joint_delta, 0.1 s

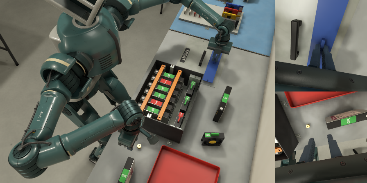R joints 120 73 -107 125 -77 95 -128, 347 -299 192, 0 0 -100, 0 -100 0, 32. L joints 89 53 -102 74 -87 77 -70, 534 379 40, 0 1 -100, 100 -1 0, 7. Torso joints 368. Base. Camera 514 -627 1017, -23 54 -81, 92 39 -1

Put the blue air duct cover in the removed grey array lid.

L477495498490494477496493 B500500500
